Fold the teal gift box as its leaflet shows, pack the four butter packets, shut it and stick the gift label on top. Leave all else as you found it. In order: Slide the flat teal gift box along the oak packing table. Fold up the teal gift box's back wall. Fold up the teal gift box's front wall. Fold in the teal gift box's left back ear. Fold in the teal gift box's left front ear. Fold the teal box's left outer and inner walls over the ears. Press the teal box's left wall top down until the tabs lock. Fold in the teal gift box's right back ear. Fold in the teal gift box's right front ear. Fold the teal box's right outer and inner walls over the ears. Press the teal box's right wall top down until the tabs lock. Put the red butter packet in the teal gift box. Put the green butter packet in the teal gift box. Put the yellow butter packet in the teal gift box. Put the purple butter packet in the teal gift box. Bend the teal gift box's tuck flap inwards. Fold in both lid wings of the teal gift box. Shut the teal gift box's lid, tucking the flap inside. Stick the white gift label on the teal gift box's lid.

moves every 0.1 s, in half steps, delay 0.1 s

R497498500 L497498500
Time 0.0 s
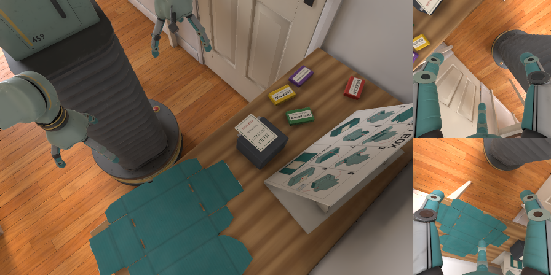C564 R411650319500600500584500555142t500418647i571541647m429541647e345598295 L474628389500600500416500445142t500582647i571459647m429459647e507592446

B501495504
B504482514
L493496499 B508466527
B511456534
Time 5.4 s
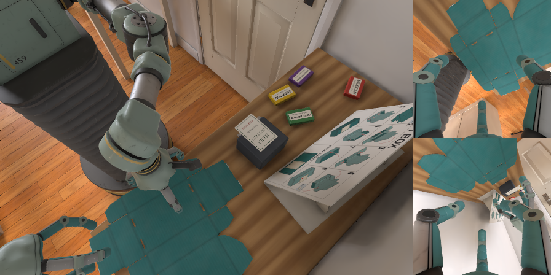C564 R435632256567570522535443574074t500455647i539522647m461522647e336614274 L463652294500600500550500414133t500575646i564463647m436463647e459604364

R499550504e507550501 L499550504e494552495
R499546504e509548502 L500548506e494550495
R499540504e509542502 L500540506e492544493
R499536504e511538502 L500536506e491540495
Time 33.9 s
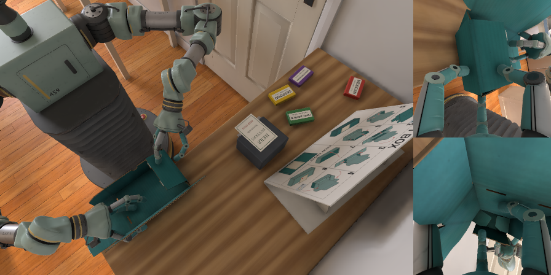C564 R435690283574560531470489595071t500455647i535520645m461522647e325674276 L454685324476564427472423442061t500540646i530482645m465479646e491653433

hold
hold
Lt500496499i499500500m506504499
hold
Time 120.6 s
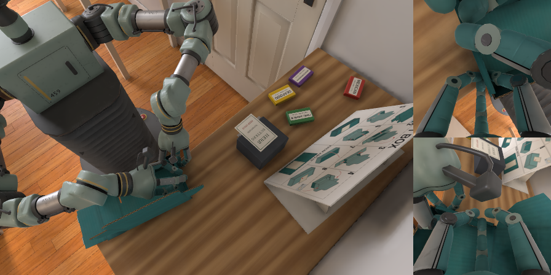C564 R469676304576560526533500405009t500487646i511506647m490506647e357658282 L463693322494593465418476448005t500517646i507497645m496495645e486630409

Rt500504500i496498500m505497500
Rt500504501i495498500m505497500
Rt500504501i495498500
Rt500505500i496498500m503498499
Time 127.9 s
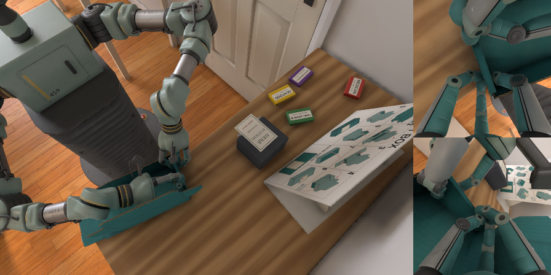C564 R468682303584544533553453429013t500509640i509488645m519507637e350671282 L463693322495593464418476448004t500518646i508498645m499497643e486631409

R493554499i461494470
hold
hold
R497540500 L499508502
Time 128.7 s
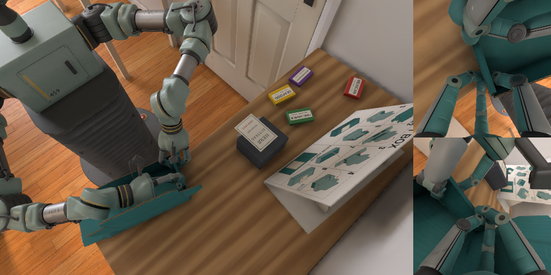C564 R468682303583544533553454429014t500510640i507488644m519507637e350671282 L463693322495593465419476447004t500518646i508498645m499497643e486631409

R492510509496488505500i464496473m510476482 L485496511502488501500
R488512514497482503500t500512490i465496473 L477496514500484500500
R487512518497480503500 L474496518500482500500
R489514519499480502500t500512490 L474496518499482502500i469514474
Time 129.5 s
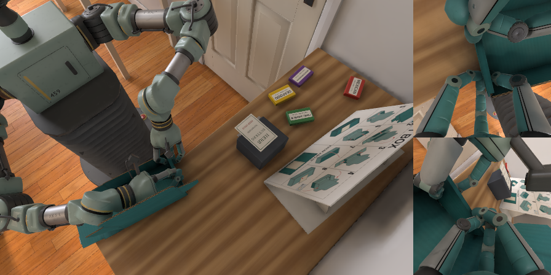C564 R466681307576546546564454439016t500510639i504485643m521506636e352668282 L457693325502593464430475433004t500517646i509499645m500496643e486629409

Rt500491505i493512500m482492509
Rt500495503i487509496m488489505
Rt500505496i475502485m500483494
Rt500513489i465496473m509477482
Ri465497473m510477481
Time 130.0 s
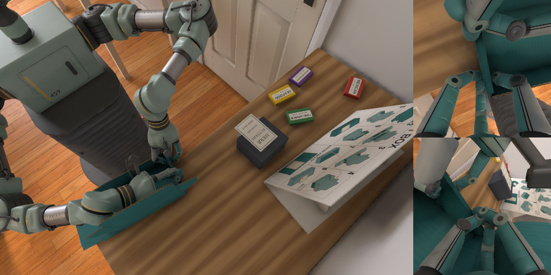C564 R466682307576546546564454439014t500510640i505486643m520506637e352668282 L456693325503593465432476431004t500517646i509499645m500496643e485629409

R496504499503504505500t500510492i469495476m509482484
R490494497508512512500t500496500i483502489m497490496
R485482495514520517500t500480506i502512501m478501507
R483472496519524521500t500477507i511518504m470505510
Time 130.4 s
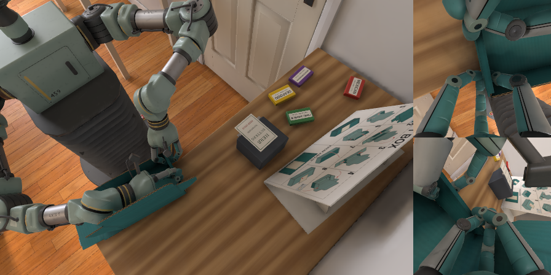C564 R466681307576548543563459434014t500509639i505484642m520506635e352666281 L456693326502594465432476431004t500517646i509499645m500496643e485629409

R464464493522528524500t500484508i504515505m476502512 L497496503498498499500
R434460485526532528500t500483505i505516503m474506510 L497496500501494496500
R405460476529538530500t500482502i511512501m473510505 L497498500502490494500
R387458472532540533500t500477501i517517500m473509501 L494496498504486493500
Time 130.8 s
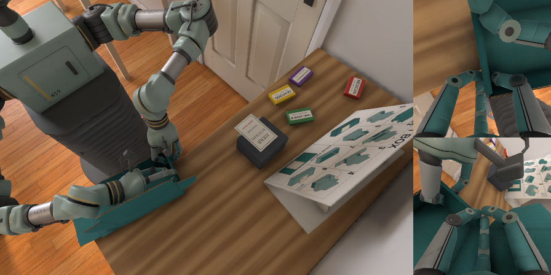C564 R459676305576553538556476421009t500488647i513501647m492510646e348662278 L456693326504594465433477429004t500516646i509499645m500496643e485628409

R383460470535540533500t500480500i516515500m480507500 L494496498504486493500
R384466472539538531500t500487499 L496496499504486493500
R384474472543538529500 L497498500505486494500
R386482473550536527500 L498498499507486492500
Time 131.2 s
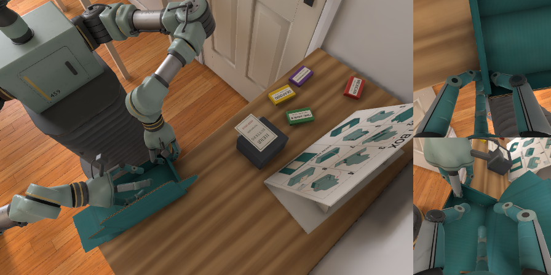C564 R438670299574560532536506407055t500465647i530517647m469518647e327654273 L455693326511594469439482423004t500516645i509499645m500495643e483626404

R386484473552536526500i501501500 L498498499505488494500
R387486472553536524500
R406488477544530519500
R442492487529518512500
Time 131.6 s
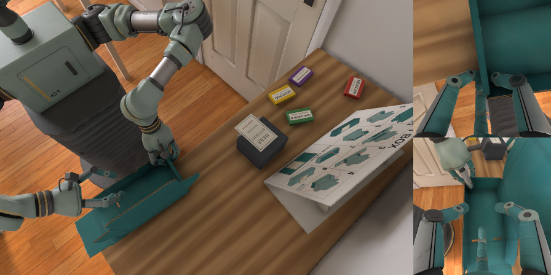C564 R421668294572560534516534407056t500464646i531518647m469518647e314654272 L455693325515595471442485420004t500516645i509499645m500495643e482624402

R474494496 L500498503
hold
hold
hold
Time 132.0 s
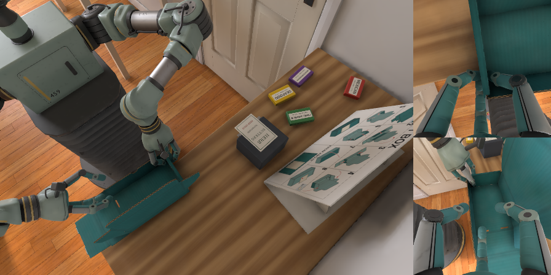C564 R416668293572559536509543410056t500464646i531518647m469518647e307655273 L456693325515595471442485420004t500516645i509499645m500495643e482624402

hold
hold
hold
R502498504
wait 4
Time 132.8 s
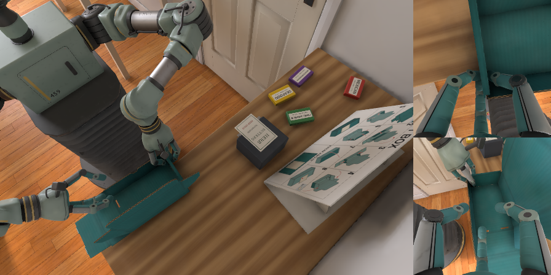C564 R417668293572559536509543410056t500464646i531518647m469518647e307655272 L456693325515595471442485420004t500516645i509499645m500495643e482624402

R489502488510506506500 Lt500487494i483508489m513510490
R478506473524514512500 Lt500501500i499500500m501500500
R469510463535520517500 Lt500501500i501499500m499499500
R467510458538522517500 L499490502i499500500m500501500
R467510458538522517500 L497450503t500500499i500500499m499501499
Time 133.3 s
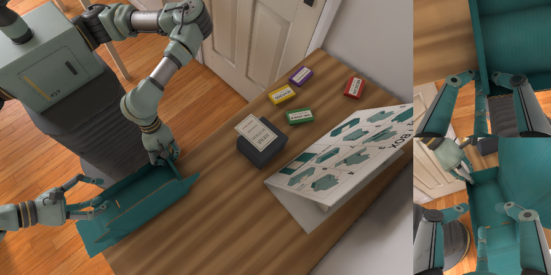C564 R414669290571559538502552415056t500464646i531518647m469518647e305655273 L456693325515595471442485420008t500518646i511498646m499494644e482624402

R467510458537520519500 L497410503498504499500t500501500i498497500m495503502
R466510460538520520500 L494402492494526498500t500491497i487503494m505509496
R466510460538520520500 L490422481487552497500t500482491i476510484m516515486
R467512458538522520500 L489450470483574496500t500480490i476512482m521516482
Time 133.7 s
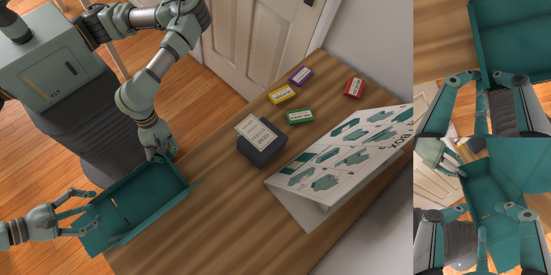C564 R408671283570558543486569429056t500464646i531518647m469518647e301656273 L455683325515594470439485422008t500519646i510496646m496494645e481618404

R473512458537520519500 L490464462478584495500t500486493i483508489m515512488
R487516457529518515500 L490472460477590493500t500484492i481508487m516513486
R504518453522512511500 L487474457475592495500t500483491i479510485m518514484
R527522450513508506500 L476484448475594495500t500480489i478512483m521515482
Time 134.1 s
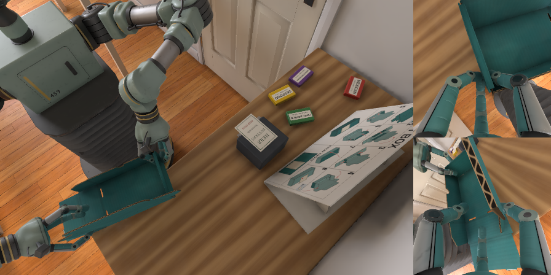C564 R404673275569556547471580448056t500464646i530517646m469518647e300657274 L453676319501590457412481457005t500518646i507497645m497495645e483620408

R543524450 L466496439474594496500t500477487i477514481m523516479
R540520466i503501501 L453508425473596495500i479515483
Ri505500502 L444518418471596496500i483517484m529519476
Ri505498502 L438524415473596498500i489518487m534519473
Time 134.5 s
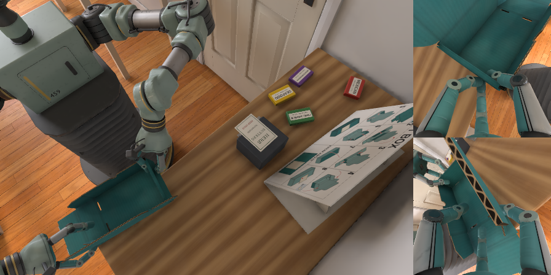C564 R408677266569555547466582454056t500464646i529520645m469518647e307658273 L449675309481586452402483509011t500517646i497492641m488492648e483626404

Ri503496502 L442534421474588499500t500483491i494514492m541516471
L465566449480564501500t500483491i498513495m540517472
L488592477486538501500i503510501m539515474
Ri501502500 L503594500t500485492i509506507m537516476
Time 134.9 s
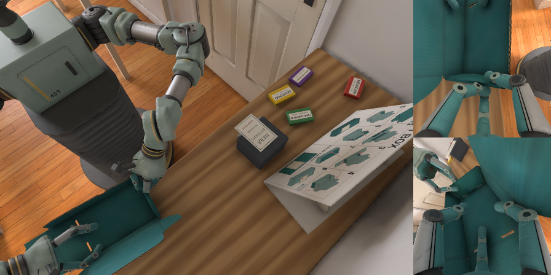C564 R409678266569555547466582454056t500464646i532516647m469518647e308658273 L440681296461581456416488553019t500514644i481500628m482495650e479636391

L505586510t500487493i515501511m531515481
Ri501504500 L504572511t500491495i520497515m524513487
Ri501505500 L505586512t500494497i524495517m518510491
Ri501506500 L507596514t500496499i526493519m514507494
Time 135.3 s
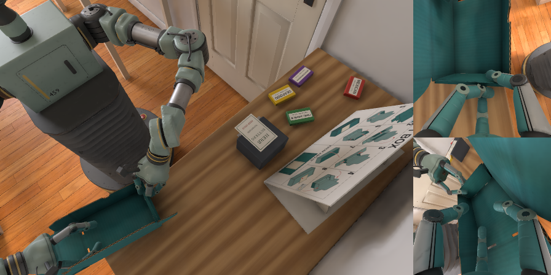C564 R409677267570555546467582453056t500464646i532514647m469518647e308658273 L441687295461579453418492557021t500517646i479504625m485493648e480641390

R505502497500500500500 L505502497500500500500
Ri501507499
Ri502507499 L503496497496504499500
Li522497513m512508494
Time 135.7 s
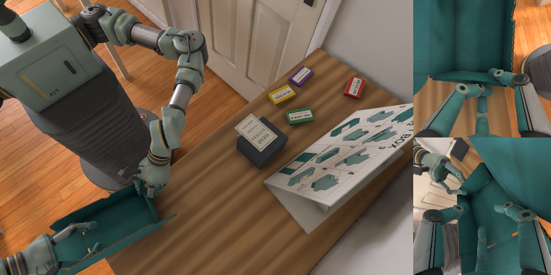C564 R409678266570555546466582453056t500464646i530519647m469518647e308659273 L442688294462580454416490553019t500521647i481501630m489492648e480641390

hold
Lt500494498i517498511m511508495
Ri503501500 L493498508500502500500t500497499i506499505m505504498
Ri504500500 L495498506506494500500t500501500i501500500m500500499
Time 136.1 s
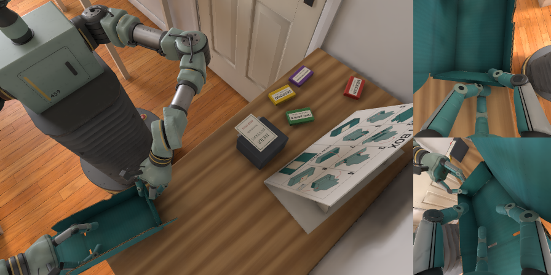C564 R410677266570555546467582453057t500464646i530521646m469518647e308658273 L443687294462579453416491553020t500521648i482499630m488492648e480641391

L496496505508486499500t500502500i502500501m499499500
Ri503499500 L499496504510482501500t500500499i501500501m501501500
L502496504513476500500t500500499i503499502m500500499
Ri501498500 L502498504514472502500t500501499i504499501m499500499
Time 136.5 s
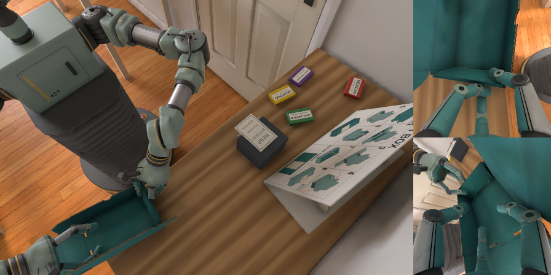C564 R410677266570555546467582453058t500464646i533520646m469518647e308658273 L442687294465581453412489547023t500524648i482499629m486491649e480639390

Ri500499500 L502500504516468500500t500503499i520493509m493498498
Ri498499500 L500502503516468500500t500500499i522493512m495499499
L500502503516468500500t500503499i532488515m494498499
L500502503517468502500t500502498i533489512
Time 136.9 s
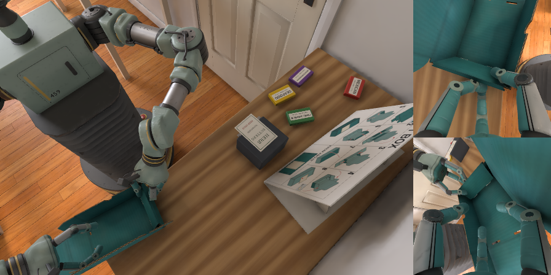C564 R410677266570555547467582453058t500464646i533519646m469518647e308658273 L443687294473585455406485530022t500527647i493495635m482489647e478636389

L500502503517466502500t500503498i534490509
L500500503517466502500t500502498i531493505m498499500
L497502503516466500500t500501499i520500503m501500500
Ri499499500 L496504502518464500500t500494499i492510498m508505497
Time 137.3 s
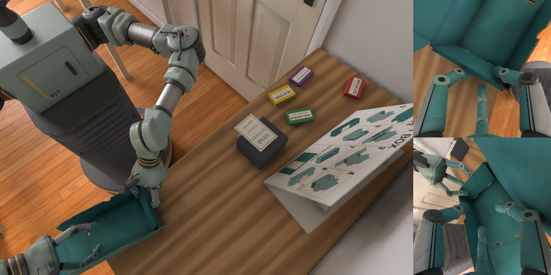C564 R410677266570555546467582453057t500464646i532518646m469518647e308658273 L443688294481590460402482507045t500532646i529481647m479488647e475631385

L495504503518464500500t500485496i473517490m518510491
L493506502518464500500t500476492i461521481m526515484
L493506502518464500500t500481493i473516485m519511488
Ri501501500 L493506502518462500500t500490496i492508495m505504497
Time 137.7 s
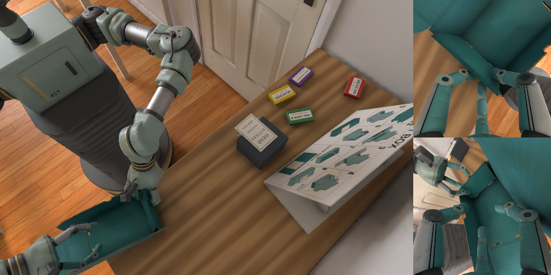C564 R409677266570555547467582453056t500464646i531517646m469518647e308658273 L443689294488593465402482487014t500524644i510491641m494495640e472629382

L493508502518462500500t500494498i499504500m500502500
L492510503517462502500t500501501i509498504m490497504
R500498503 L493512502514472502500t500507503i517493506m481492507
Lt500508503i519492506m480492506
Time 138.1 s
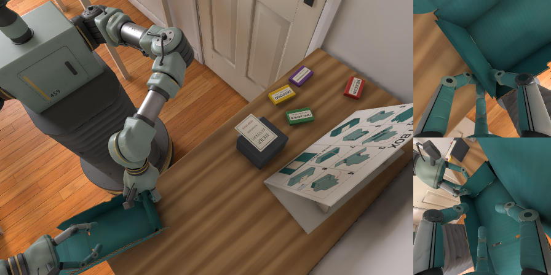C564 R410677266570555546467582453056t500464646i531518646m469518647e308658273 L442690295494596473408484464013t500523644i508492641m493493641e468626377

Lt500507502i517493504m482492504
Li507497502m491496502
Li502499500m498499500
hold
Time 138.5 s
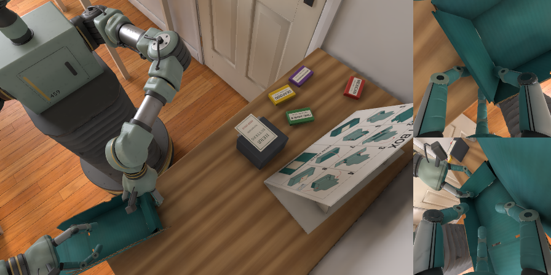C564 R410677266570555547467582453057t500464646i532518646m469518647e308658273 L441691294495597477411485457047t500532647i527485647m472484647e467626375

hold
Lt500499500
L502498504
Lt500498499
Lt500498499
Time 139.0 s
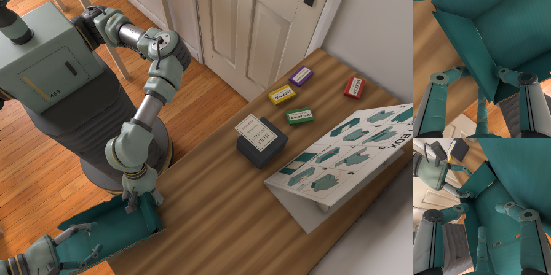C564 R410677266570555547467582453057t500464646i532518646m469518647e308658273 L441691295495597477411485458047t500532647i527485647m473485646e467626375

L502498504t500498499
Lt500498500
hold
hold
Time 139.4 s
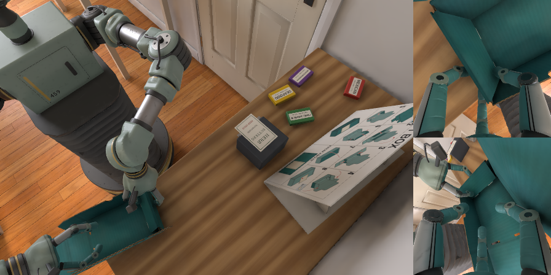C564 R410677266570555547467582453057t500464646i532518646m469518647e308658273 L442691295495597476411485458045t500531646i527485647m473485646e467626375

R493490518t500505500i496498500m505497499 L499500504i499500500
R488482529t500509500i493496500m509495499 L499504504498502499500t500491497i489506496m510506496
R485476532496498499500t500512500i490494500m511494500 L498506506497504497500t500482493i478513490m522513490
R489474528491496498500t500512500i490494500m510494500 L498508506t500474487i469518481m531518481
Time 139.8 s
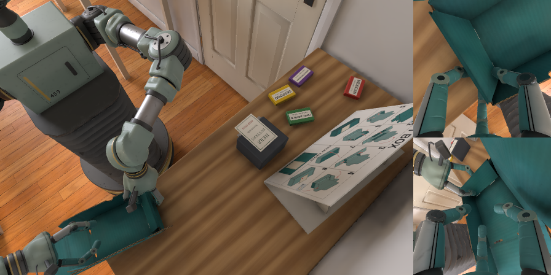C564 R408675269570555546467582452041t500472646i526515646m476514646e305658273 L441692295496597476410486458030t500525645i518488644m481488644e467626376

R493474520487494494500t500512500i490494500m510494500 L499506507496502499500t500476488i476516484m525516484
R497476513485494493500t500505500i491495500m504497500 L502506507t500475488i481515486m519515487
R498476509482492493500t500505500i496498500m504497500 L502504507496500502500i486514489m514514490
R498476509482492493500i496498500m503498500 L502506510496500502500
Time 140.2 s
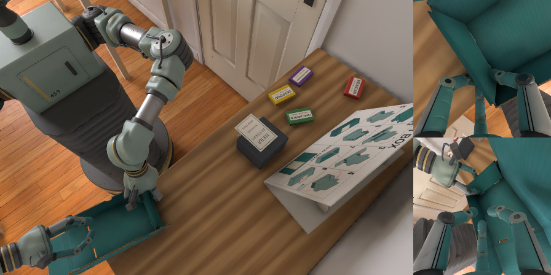C564 R407672271570556544472579445021t500482647i516509647m483509647e303656273 L441693295496596474410485460014t500523645i506491639m494491639e468627377

R498476509481492491500t500505498i495497497m507496497 L504506511495500503500
R498476509481492491500t500501500i498499500m502499500 L504508511495500506500
R498476509481492491500t500504499i495497498m505497498 L502506510495500506500
R499476507482492493500t500499501i501500501m499501501 L502506510495502506500
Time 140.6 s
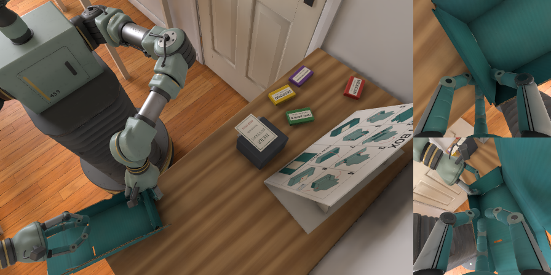C564 R407669272571557542477574437013t500486646i513507646m488507646e303655273 L442693296494595471410482460013t500524645i506492639m495491639e470628379

R499476507482492493500m499501501 L502504510495502506500
R499476507482492493500 L502504507493502508500
R498482506i501501501
hold
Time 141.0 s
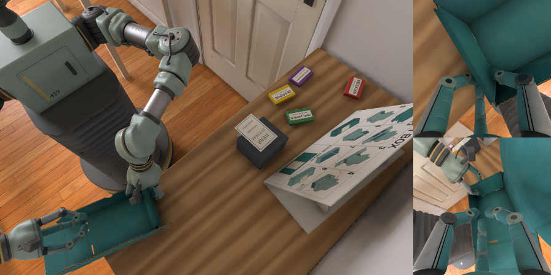C564 R407665273571558539484568428014t500485646i513507646m487507646e302653273 L442693296490594467411477461013t500524645i506492639m495491639e473630382

hold
hold
hold
R518500513482488490500 L506498511500498500500
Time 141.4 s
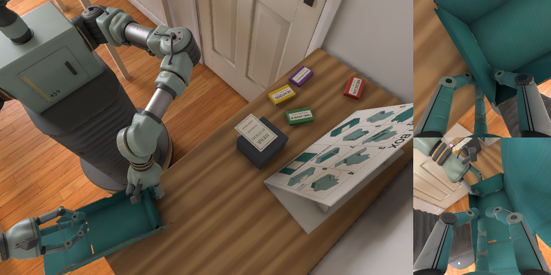C564 R406665273571559539484567427014t500485647i513508647m487508647e302653273 L442693296490594467411477461013t500524645i506492639m495491639e473630382

R534502524466478481500 L513492519
R549504532454468474500 L524492531500496500500t500475487
R552504534451466471500 L534492543500494500500
R552506534448464471500 L542494555500492500500
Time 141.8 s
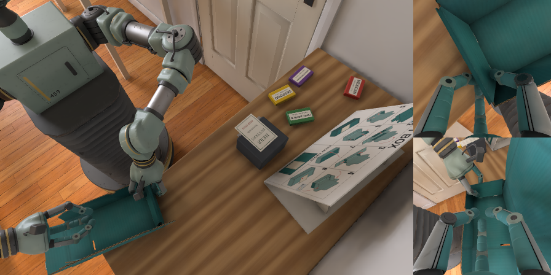C564 R412665276572558537500554416014t500485647i513508647m487508647e304654273 L444692299490594467411477460014t500523645i506491640m495491639e474630384

R551506533448464471500 L549494563500490500500
R551506533448466471500 L552496568499490502500
R551506533450466470500 L553496570499488502500
R552506534450466470500 L553498567499490502500
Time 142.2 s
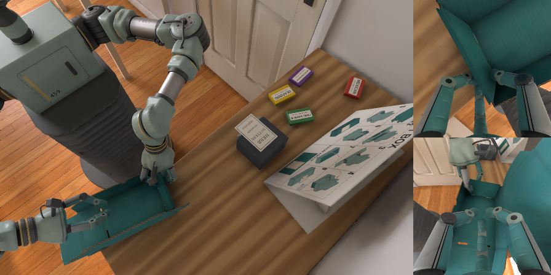C564 R422667282575556535528521406014t500485647i513508647m487508647e312656272 L454692311492594466414477454014t500523645i506491640m495491639e481629397

R552504534450464470500 L547496562500490500500
R551506533448464471500 L539498550
R551506533448466471500 L527498536500494500500
R550506530448466471500 L516498522
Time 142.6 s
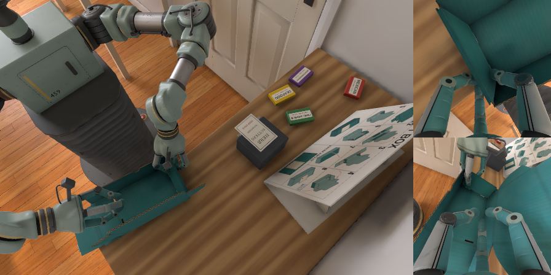C564 R429668286577554535546491412014t500485647i513508647m487508647e317658272 L460692319494594466416477451014t500523645i506491640m495491639e484629405

R549506532450466470500
R550506530450466470500
R548504530453468472500
R533502523466476481500
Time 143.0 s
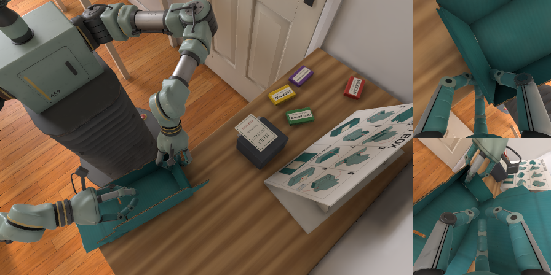C564 R438670291579551534557459429014t500485647i513508647m487508647e323660273 L462692320494594466417477450014t500523645i506491640m495491639e485630408

R518500513
R505498504493496496500
hold
hold
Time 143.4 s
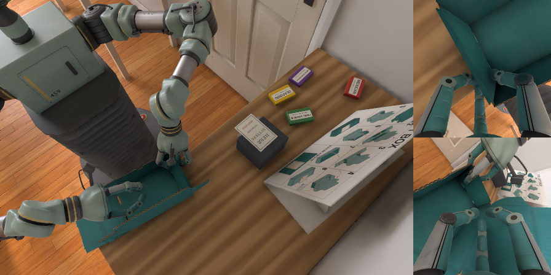C564 R442670293579550535560447440014t500485647i513508647m487508647e327661273 L462692320494594466417477450014t500523645i506491640m495491639e485629408

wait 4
L497496500
hold
hold
hold
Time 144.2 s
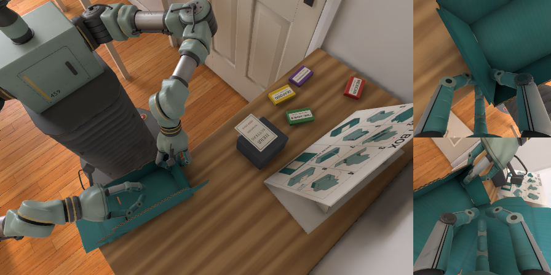C564 R441670293579550535560447439014t500485647i513508647m487508647e327661273 L462692320494594466417477450014t500523645i506491640m495491639e485629408

L497496503501502498500t500481491i488510491m510510492
L496498502504504495500t500493498i496504498m503504498
L494498500505504494500t500501500i501500500m499500500
L494498498505504494500i501500500m499500500
L494498498504504495500
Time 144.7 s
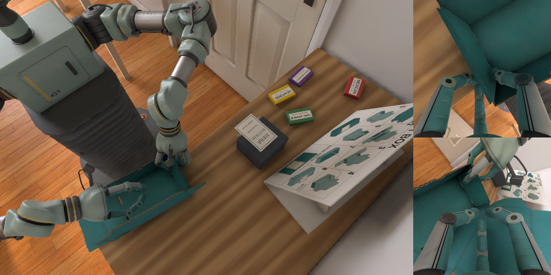C564 R441670293579550535560447439014t500485647i513508647m487508647e327661273 L461692320495595468415479451016t500525646i507490640m495490640e485629406

L494498498504504495500
L496498502503504497500
hold
hold
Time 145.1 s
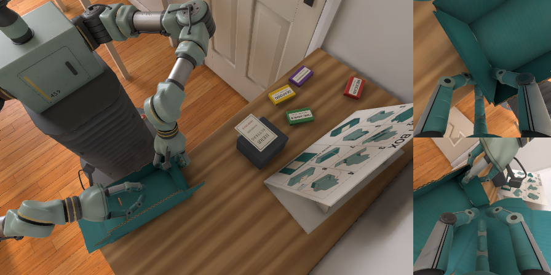C564 R441670293579550535560447439014t500485647i513508647m487508647e327661273 L461692320497595470414483452018t500526646i508490640m494489640e484627404

L499498502501500498500t500499499i500501500m500501500
L497500500507498492500m499500500
L494502500512498486500i501501499
L494504500517498480500t500498498e472468452
